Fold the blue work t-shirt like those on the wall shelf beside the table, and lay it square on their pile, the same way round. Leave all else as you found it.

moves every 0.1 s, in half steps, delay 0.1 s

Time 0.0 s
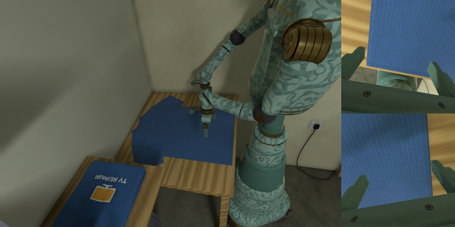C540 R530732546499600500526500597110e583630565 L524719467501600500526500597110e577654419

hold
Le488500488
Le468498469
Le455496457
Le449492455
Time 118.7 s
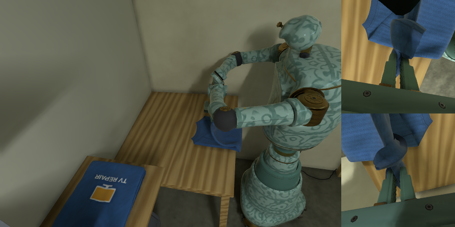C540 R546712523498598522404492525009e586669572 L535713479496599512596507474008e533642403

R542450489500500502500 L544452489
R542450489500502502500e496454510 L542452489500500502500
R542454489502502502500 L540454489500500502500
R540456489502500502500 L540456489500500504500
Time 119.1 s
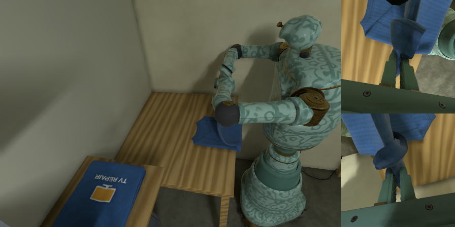C540 R555702521496597522404490526009e586658575 L544703477493599513596510475008e534633401

R540458489500500502500 L542460489
R540458489500500502500 L542462491500500502500
R540462489500500502500 L540462491500500502500
R538466489502500502500 L538464491500500502500
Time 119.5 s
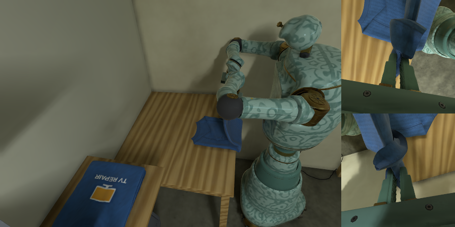C540 R564693519494597523404488526009e585648576 L553694474491599513596512475008e535625400

R536468491500500502500e500448498 L536468489500500502500
R534470491500500502500 L534472491502502502500
R522480494 L522482494
L508494498500500500500
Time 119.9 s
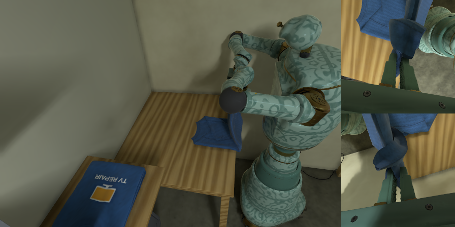C540 R571687517492597523404486526009e585638576 L560688472489598514596514474008e537618400

L500500500
hold
hold
B495500500
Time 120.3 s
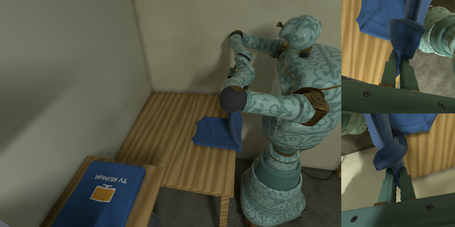C540 R571687517492597523404486526009e585637576 L560688472490598514596514474008e538617400

B483500500
B468500500
L510496496500500502500 B460500500
B462500500
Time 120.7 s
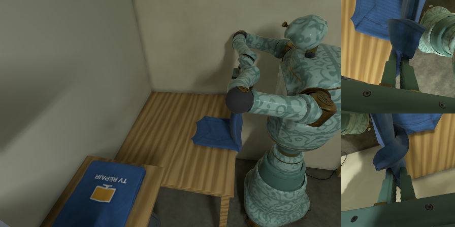C540 R579687515493597523404487526009e591637574 L568688470490599514596513474008e544617399

B475500500
hold
hold
hold
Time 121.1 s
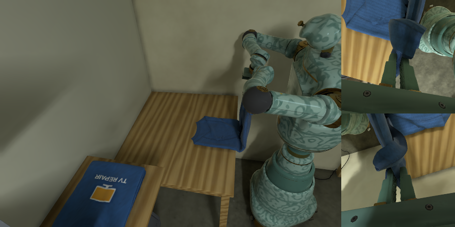C540 R589687512492597523404486526009e602637571 L578688467489598514596514474008e555617396

hold
hold
hold
hold
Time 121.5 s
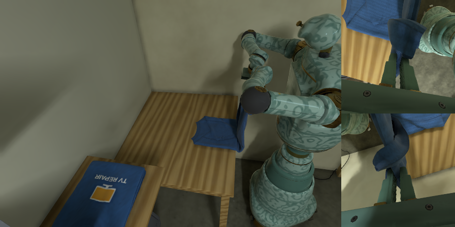C540 R589687512492597523404486526009e601637572 L578688468489598514596514474008e554617396

hold
R502508498 L502508500
R502518498500500498500 L502518500500500498500
R500524498 L500524500
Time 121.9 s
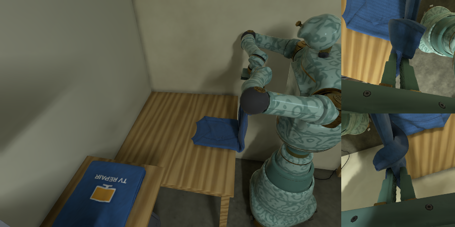C540 R588688512492597523404486526009e601637572 L577689468489598514596514474008e554617396

R500526500500500498500 L498524500498500496500
R502526500500500496500 L500526500
R500524500 L502526500500500498500
R498524498498500498500 L498524502500500498500
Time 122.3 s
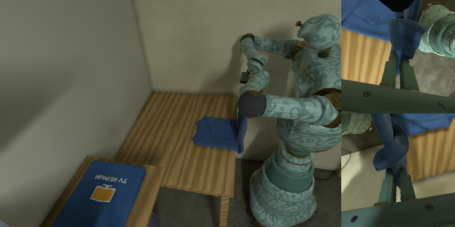C540 R588694512495597523404489526009e601642571 L577695468492599513596511474008e553621397

R496526500498500496500 L496524500500500496500
R492524502 L492524502498500496500
R488522504500500498500 L488522502498500496500
R488520504500500498500e504530502 L486518504
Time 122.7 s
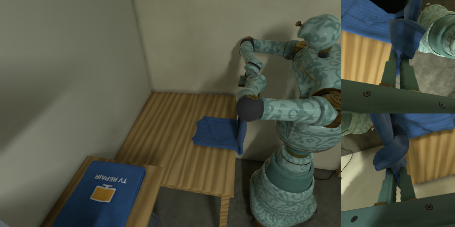C540 R586699512497597522404491526009e601647571 L576700468494599512596509474008e552626397

R488516504500500496500 L486516504500500498500
R492508502 L492510502
hold
hold
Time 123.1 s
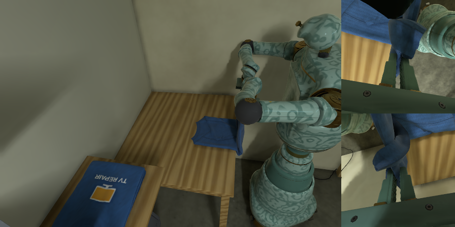C540 R584702513499597522404493526009e602652571 L573703469496599512596507474008e551629397

hold
hold
hold
hold
hold
